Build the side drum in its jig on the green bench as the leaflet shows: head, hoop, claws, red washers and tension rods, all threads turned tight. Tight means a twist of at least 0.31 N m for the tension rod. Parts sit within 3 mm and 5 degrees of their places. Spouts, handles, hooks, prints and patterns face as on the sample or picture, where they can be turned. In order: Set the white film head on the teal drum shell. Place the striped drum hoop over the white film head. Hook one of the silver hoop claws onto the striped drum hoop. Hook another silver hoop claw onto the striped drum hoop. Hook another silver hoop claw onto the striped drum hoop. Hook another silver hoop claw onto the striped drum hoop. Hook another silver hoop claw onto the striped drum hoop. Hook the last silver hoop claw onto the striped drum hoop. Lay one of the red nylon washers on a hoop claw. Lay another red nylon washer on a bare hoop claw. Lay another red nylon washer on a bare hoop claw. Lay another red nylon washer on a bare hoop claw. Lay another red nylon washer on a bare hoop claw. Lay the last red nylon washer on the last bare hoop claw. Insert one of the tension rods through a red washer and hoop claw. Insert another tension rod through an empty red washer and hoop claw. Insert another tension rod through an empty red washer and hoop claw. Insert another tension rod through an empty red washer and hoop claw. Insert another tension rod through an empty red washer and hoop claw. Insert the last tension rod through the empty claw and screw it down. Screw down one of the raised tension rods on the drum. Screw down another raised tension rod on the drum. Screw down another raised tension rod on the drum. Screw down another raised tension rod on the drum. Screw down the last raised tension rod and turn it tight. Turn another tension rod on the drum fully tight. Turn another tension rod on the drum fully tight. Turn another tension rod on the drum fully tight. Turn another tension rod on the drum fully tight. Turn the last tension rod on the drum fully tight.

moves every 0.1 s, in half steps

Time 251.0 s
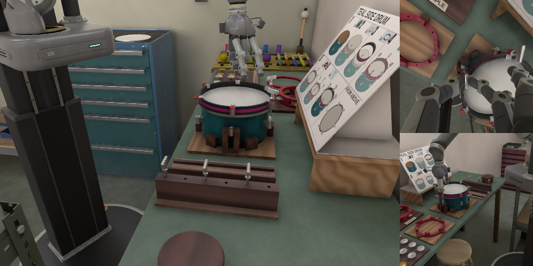C528 R532569502504599489534488407005t500485676i530594676m500513678r470595676e455438491

R499494502495508497500t500497499m500503499
R499488497494502499500m500503499
R496476489496492500500m500502500
R497464479498480499500t500499500
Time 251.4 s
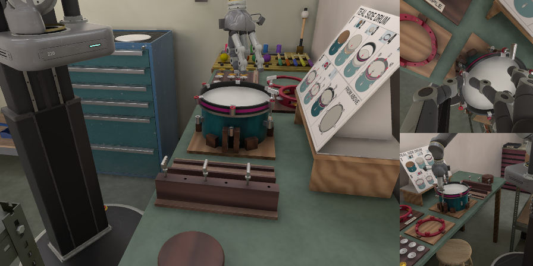C528 R532565500505599486535485408011t500482675i530594676m500516677r470595676e453437493

R494462457500474500500t500499500i500502499r500502499
R493466437500470500500t500498501i500515492m500501501r500515492
R493482414502472501500i500517491m500502501r500517491
R494496399502476501500t500498501i500516490r500516490
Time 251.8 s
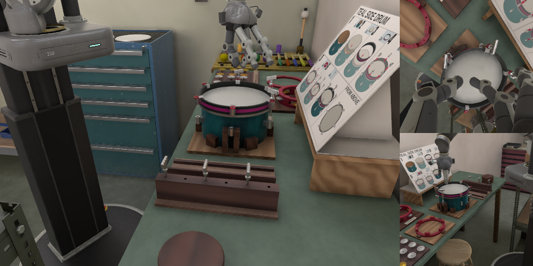C528 R531560484509599488554485417013t500481676i530608669m500517678r470609669e449430483

R493506392501476503500i500515489r500515489
R492512389501476503500i500513490r500513490
R492516389502476501500
R493516387500476500500i500505496r500505496
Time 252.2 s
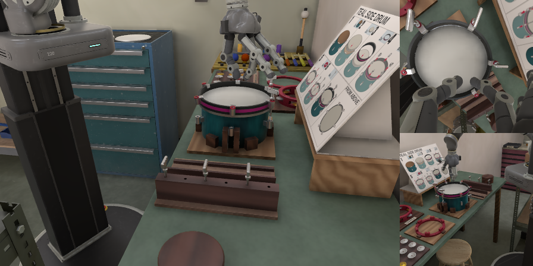C528 R529562463509599490567486427015t500480676i530622659m500518678r470622659e449427469

R491516386500476500500i500503498
R491516386502474501500
R491518386502474501500
R494520386500476500500
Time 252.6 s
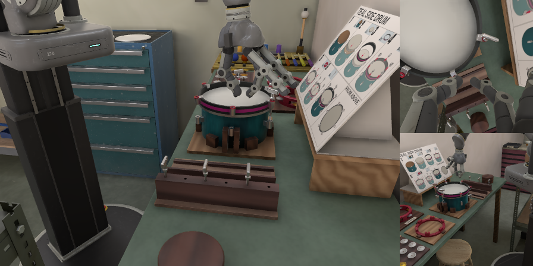C528 R528566434511599493582487444015t500480676i530625657m500518678r470624657e450428454

R493522387499476502500
R493524387501474503500
R493526383502474501500
R491528382500476500500
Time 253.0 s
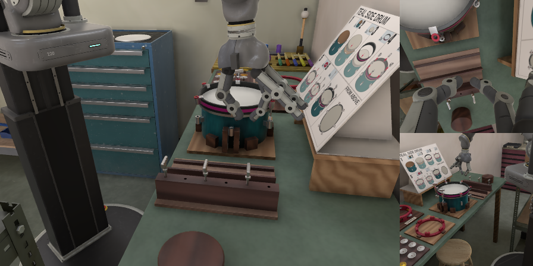C528 R526572409510599496592489462015t500480676i530625657m500518678r470624657e451434436

R490530388500476500500
R493530396500476500500
R494528408500480500500
R495526424500484500500
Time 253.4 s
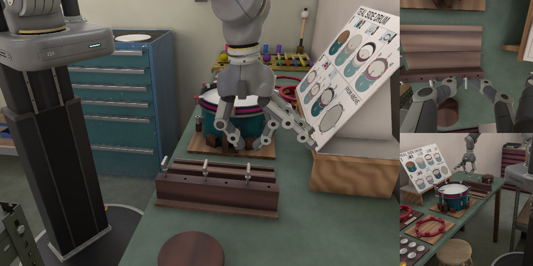C528 R525578389510599498597490476015t500480676i530625657m500518678r470624657e451442420

R496520449500490500500
R498512472498494499500
R501506489
R499502497
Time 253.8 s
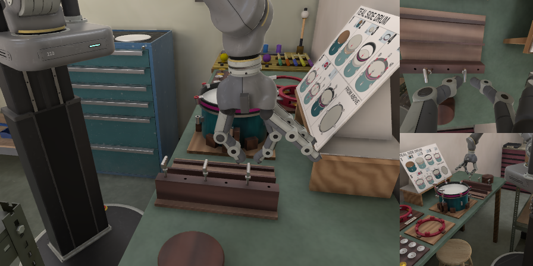C528 R524581381510599498598489482015t500480676i530625657m500518678r470624657e451446415

R500500500500500500500
hold
hold
R499504502
R500510500
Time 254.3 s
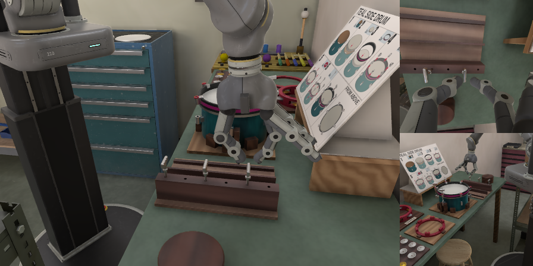C528 R524581381510599498598489482015t500480676i530625657m500518678r470624657e451446414

R500516500
R500522500
R500524500
R500522500
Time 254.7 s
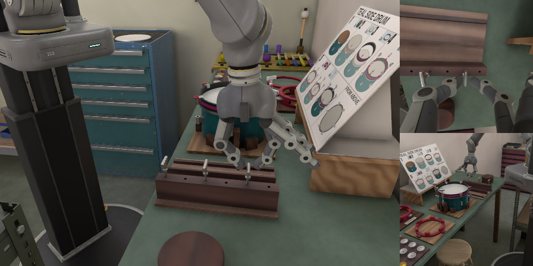C528 R524586381510599498598489482015t500480676i530625657m500518678r470624657e453449413

R500516500
R500510500
hold
hold
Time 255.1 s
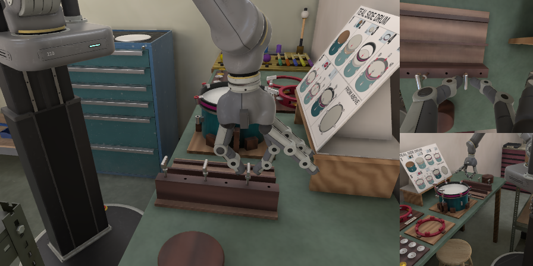C528 R524589381510599498598489482015t500480676i530625657m500518678r470624657e454451413

Rt500504500m500496500
Rt500505500m500495500
Rt500505500m500495500
Rt500505500m500495500
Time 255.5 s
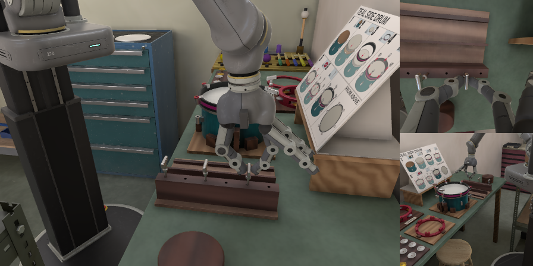C528 R524589381510599498598489482006t500484676i530625657m500514678r470624657e454451413

Rt500505500m500495500
Rt500502499m500496498
Rt500507496i500497503m500488494r500495504
Rt500512494i500493506m500480490r500493506
Rt500514494i500491508m500479490r500492506
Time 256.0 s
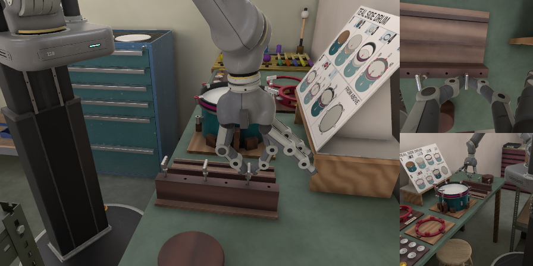C528 R524589381510599498598489482003t500486676i530623658m500512678r470622659e454451413

Ri500492506r500492506
Ri500492506r500492506
Ri500493505r500492505
Rr500492505
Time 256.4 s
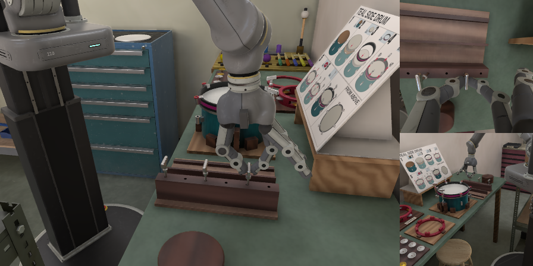C528 R524589381510599498598489482002t500486675i530610669m500511677r470612667e454451413

R500494500r500492505
R500484500i500501499r500492505
R500470500r500492505
R500460500r500492504
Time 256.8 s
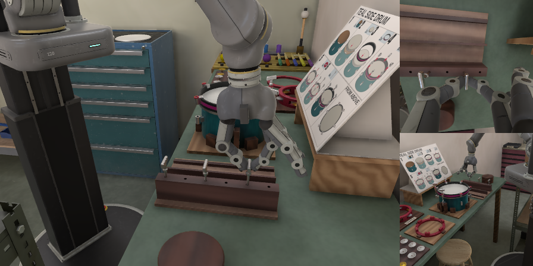C528 R524585381510599498598489482002t500486675i530604673m500511677r470601673e452448414

R500454500
R500452500
R500452500r500498501
R500456500
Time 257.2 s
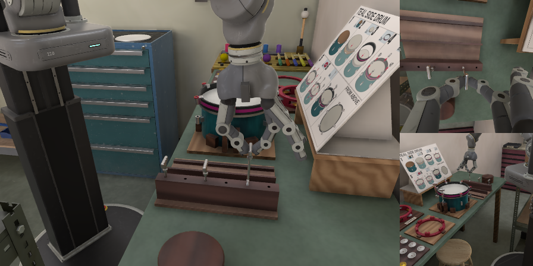C528 R524575381511599498598489482002t500486675i530603674m500511677r470596676e449443416

R500468500
R500480500
R500492500
hold
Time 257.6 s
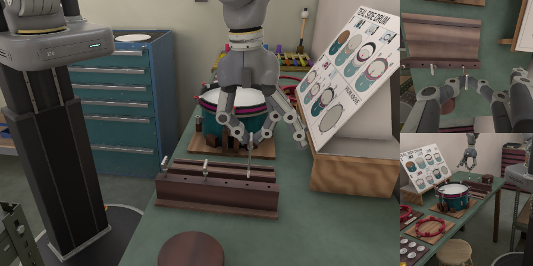C528 R524570381510599498598489482002t500486675i530603674m500511677r470595676e447440417

hold
R498496508
R495490520
R492482539
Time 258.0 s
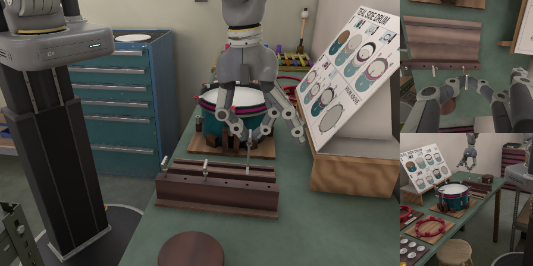C528 R524568384511599498598489482002t500486675i530603674m500511677r470595676e447439418

R487478558
R484472579
R481466593
R478464599
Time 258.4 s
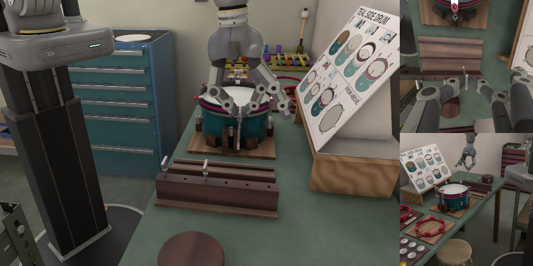C528 R520562402511599498598489482002t500486675i530603674m500511677r470595676e443430428

R478464599
R481466598501502503500
R481466598
R480466599
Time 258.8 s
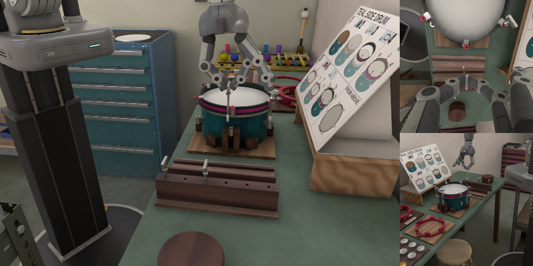C528 R516555422510599498598489481002t500486675i530603674m500511677r470595676e436422441

R478466599
R478468599
R480474599
R480480599
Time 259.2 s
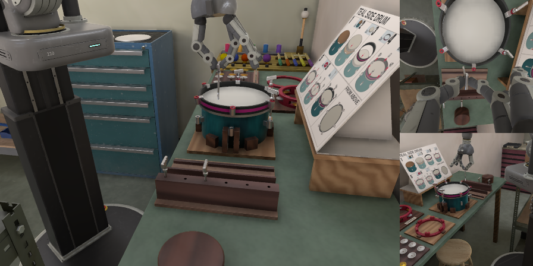C528 R511548447510599497598489481002t500486675i530603674m500511677r470595676e429416451

R479486601500502500500
R478490603
R478494605502500501500
R479496606
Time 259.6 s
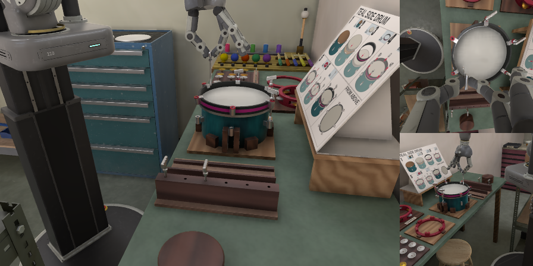C528 R506546470510599497597489480002t500486675i530603674m500511677r470595676e424413459

R478498603
R481498589
R485498571
R491498549
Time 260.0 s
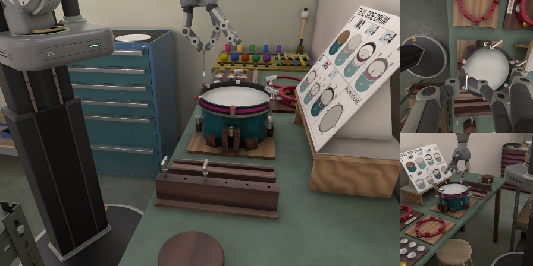C528 R502545489510599497597490480002t500486675i530603674m500511677r470595676e424413465

R494500530
hold
R499500502
hold
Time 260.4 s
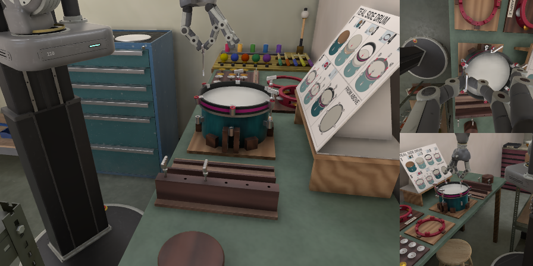C528 R502546491510599498597490480002t500486675i530603674m500511677r470595676e424413466

hold
R500506500500502500500
R502514501
R502520501
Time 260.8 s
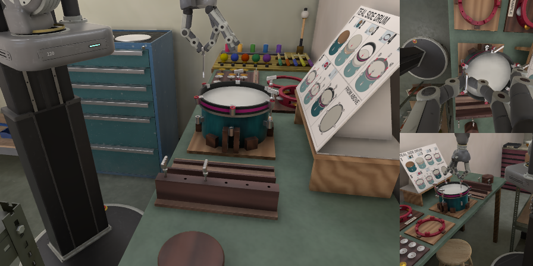C528 R502547491510599498597490479002t500486675i530603674m500511677r470595676e425414466

R500518500
R498514499
R498512499
R501510498
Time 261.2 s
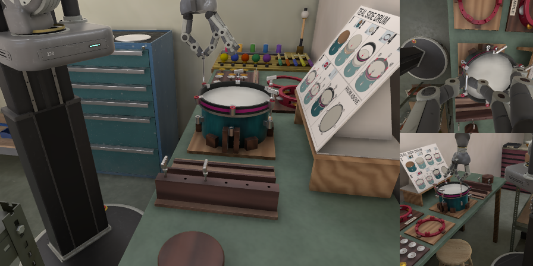C528 R502551491510599498597490479002t500486675i530603674m500511677r470595676e428415466

R501506498
R500502500
hold
hold
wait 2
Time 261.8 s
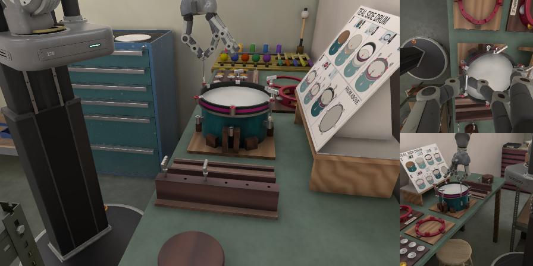C528 R502552491510599498597490479002t500486675i530603674m500511677r470595676e428415466

R501500498
R501504498
R500508500
R500514500
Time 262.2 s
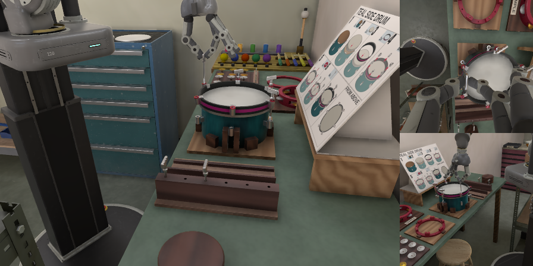C528 R502553491510599498597490479002t500486675i530603674m500511677r470595676e429415466

R498520499
R498528499
R500532500
R500534500
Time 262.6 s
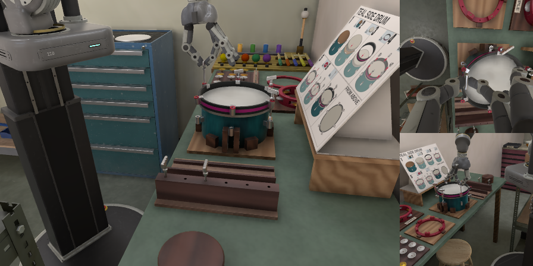C528 R502560491510599498597490479002t500486675i530603674m500511677r470595676e433417467

R500532500
R500530500
R498528499
R500522500
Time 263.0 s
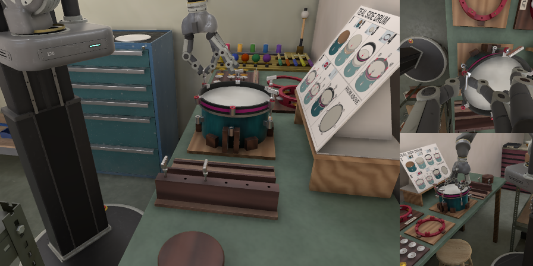C528 R502566491510599498597490479002t500486675i530603674m500511677r470595676e438420468

R500516500
R500512500
R500510500501502498500
R500506500500514500500
